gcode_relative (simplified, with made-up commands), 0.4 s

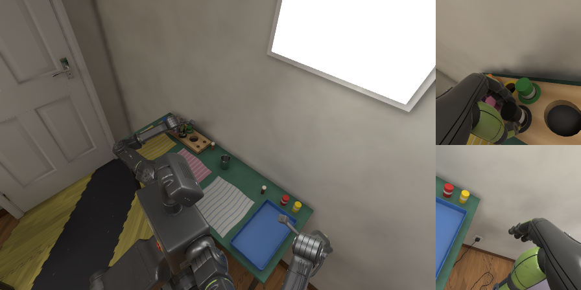R 337 -370 255, 0 0 -100, 100 0 0, 96, tips 15 -12 123, 21 106 124, 4 106 125, -13 107 122, -28 104 102. L 344 559 64, 15 4 -99, -50 -86 -11, 25, tips 15 -25 124, 23 -66 125, 6 -65 126, -10 -43 56, -22 -42 51. Base. Camera -120 -431 1076, 42 55 -72, 83 -56 5

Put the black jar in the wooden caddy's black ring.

T2 G91 G1 X0.0 Y-0.5 Z-7.5 A0.0 B0.0 C0.0 S10.6
T2 M100 (thumb) -1.7 0.0 0.0
